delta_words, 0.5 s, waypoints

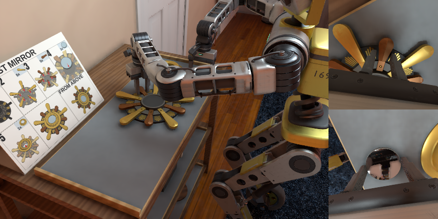R 162 648 1111, -3 100 -6, -91 0 42, 79. L -84 641 982, 0 100 0, 86 0 50, 33. Base. Camera 1457, 0 60 80, 100 -1 0

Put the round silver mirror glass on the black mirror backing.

R left 4 up 24 near 4 tipaway 0 close 10 L left 2 up 31 near 7 open 38 B500500500
